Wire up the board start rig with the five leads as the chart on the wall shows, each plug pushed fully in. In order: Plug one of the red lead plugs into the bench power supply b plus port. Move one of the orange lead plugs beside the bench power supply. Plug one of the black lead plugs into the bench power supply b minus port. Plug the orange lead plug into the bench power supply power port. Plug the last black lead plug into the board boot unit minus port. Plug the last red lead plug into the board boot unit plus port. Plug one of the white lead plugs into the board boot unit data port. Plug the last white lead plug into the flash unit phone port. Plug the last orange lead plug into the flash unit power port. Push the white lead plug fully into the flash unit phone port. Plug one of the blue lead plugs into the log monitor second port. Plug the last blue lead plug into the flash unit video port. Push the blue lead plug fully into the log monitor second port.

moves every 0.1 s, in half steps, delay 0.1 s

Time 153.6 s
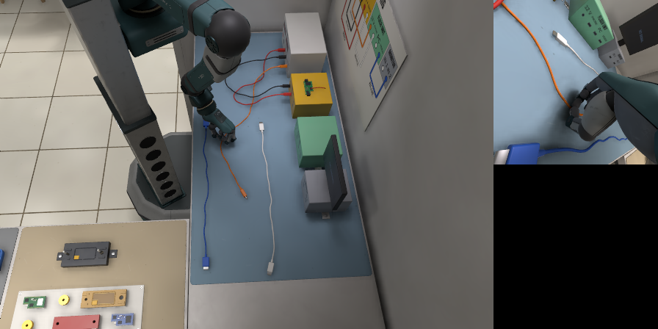C562 R479770414488597477589500454000t518537605i519554607m506544566e489641404

Rt500493502m500498505
Rt499497500m500499503
Rt500499500
R502496500
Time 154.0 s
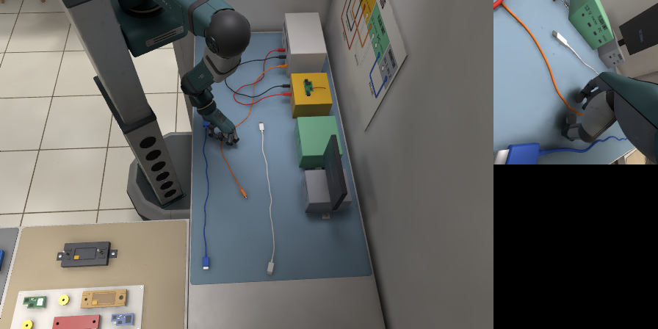C562 R479770414488597477589500454016t517525607i517569608m506543574e489641404

R516472505498492500500
R533450512496482502500
R555458524494472502500
R572478531492464501500
